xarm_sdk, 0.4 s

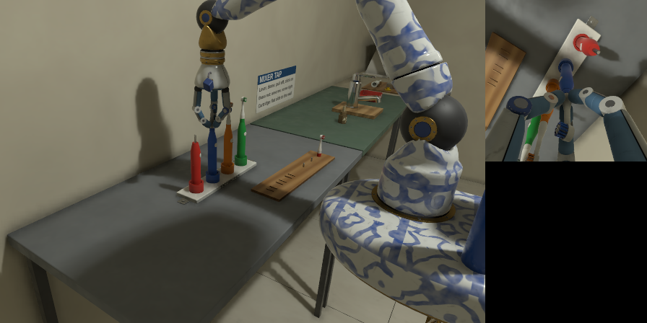R 555 14 983, 0 0 -100, 100 -1 0, 8, tips 0 -10 146, 11 5 146, -11 7 146. Base. Camera 40 739 1274, 46 -79 -41, -86 -51 4
arm.set_servo_cartesian([555.0, 13.5, 982.6, 180.0, 0.1, 89.4])
arm.set_gripper_position(46)
arm.move_thumb(0.0, -10.3, 145.8)
arm.move_index(10.5, 5.5, 146.4)
arm.move_middle(-11.4, 6.7, 146.2)
base.move(0.0, 0.0, 0.0)

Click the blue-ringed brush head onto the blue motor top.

arm.set_servo_cartesian([555.1, 13.6, 974.4, 180.0, 0.1, 89.4])
arm.set_gripper_position(53)
arm.move_thumb(0.0, -11.4, 145.8)
arm.move_index(11.7, 6.1, 146.5)
arm.move_middle(-12.5, 7.3, 146.3)
